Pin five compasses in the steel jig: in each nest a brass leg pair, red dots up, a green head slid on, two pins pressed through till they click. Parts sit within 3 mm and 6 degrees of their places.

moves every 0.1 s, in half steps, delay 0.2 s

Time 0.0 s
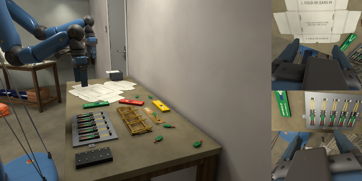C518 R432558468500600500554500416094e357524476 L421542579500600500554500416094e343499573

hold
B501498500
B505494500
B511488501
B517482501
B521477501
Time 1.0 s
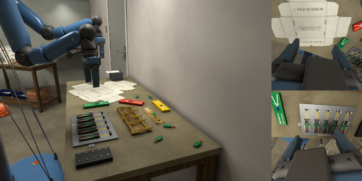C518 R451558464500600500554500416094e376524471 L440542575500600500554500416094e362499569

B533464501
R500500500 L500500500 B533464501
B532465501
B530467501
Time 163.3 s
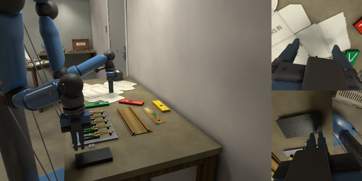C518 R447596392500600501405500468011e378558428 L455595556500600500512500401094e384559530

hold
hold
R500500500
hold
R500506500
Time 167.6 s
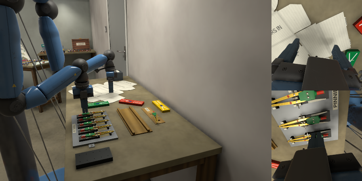C518 R433596471500600500405500468003e384559411 L455595556500600500512500401094e384559530

R500512500
hold
hold
hold
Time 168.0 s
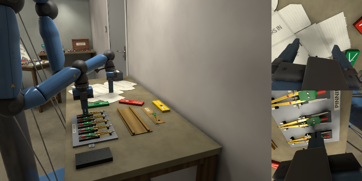C518 R433598471502600501405502468003e383559410 L455595556500600500512500401094e384559530

R499506499
R499512499
R499514499
R500514500
R500512500
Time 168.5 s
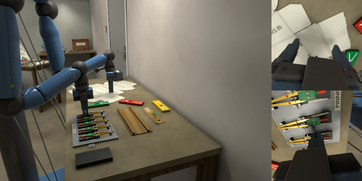C518 R433599471502600501405502468003e383558410 L455595556500600500512500401094e384559530

hold
hold
R500506500
R500500500499500499510
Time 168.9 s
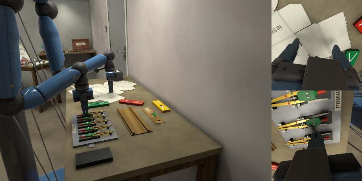C518 R433599471502600501405502468003e383558410 L455595555500600500512500401094e383559530

R500500500499500499508
hold
hold
hold
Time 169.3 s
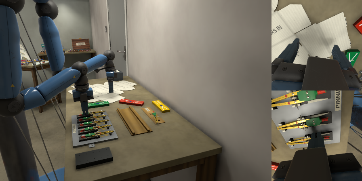C518 R433599471502600501405502468005e383559410 L455595556500600500513500401094e384560530

R500500500
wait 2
R500490500
R500482497
R506482486
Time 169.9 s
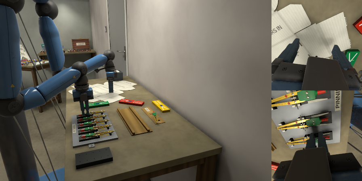C518 R433599471502600501405502468011e383558410 L455595556500600500512500401094e384560530

R514484471500500500540
R520488454500500500540
R527492437499500501540
R533496423499500501540
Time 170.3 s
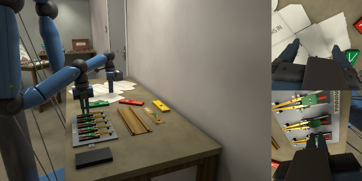C518 R434595467502600501405502468011e382558410 L455595556500600500512500401094e384559530

R537498417500500500540
R539500412500500500540
R539500410497498500540
R539500410497498500533
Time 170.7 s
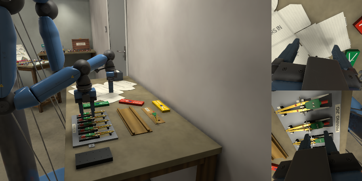C518 R441594451501600501405502468046e375557411 L455595556500600500512500401094e384559530

R540500411
R542500410
R540500411
R540500411
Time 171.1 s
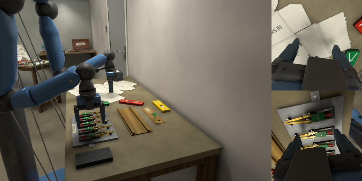C518 R451594429501600501406501467094e375558420 L455595556500600500513500401094e383559530

R540500411
R542500410
R540500411499500501500
R536500424
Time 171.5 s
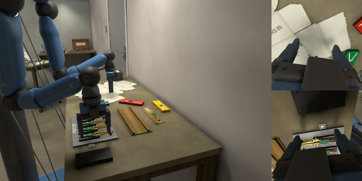C518 R459594412501600501406501467094e383559422 L455595556500600500512500401094e383559530

R528498439
R520498457
R512498472
R506500486
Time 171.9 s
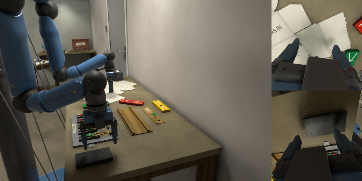C518 R467594394500600501406500467094e396560420 L455595555500600500512500401094e384559530

hold
hold
hold
hold
hold
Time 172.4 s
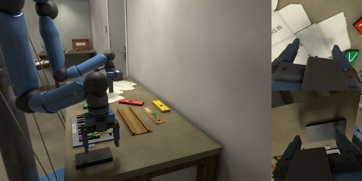C518 R468594391500600500406500467094e397559419 L455595556500600500512500401094e384559530

hold
R500500503
hold
R500498500
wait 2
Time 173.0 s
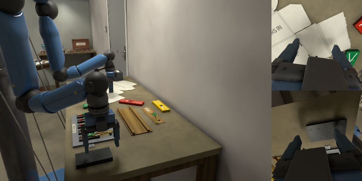C518 R468594392500600500406500467094e397560419 L455595556500600500512500401094e384559530

R500500500
hold
hold
hold
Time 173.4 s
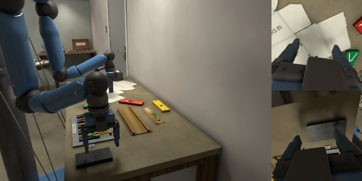C518 R468594391500600500406500467094e397559419 L455595556500600500512500401094e384559530

hold
hold
hold
hold
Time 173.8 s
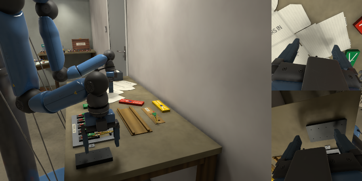C518 R468594391500600500406500467094e397559419 L455595556500600500512500401094e384559530

done
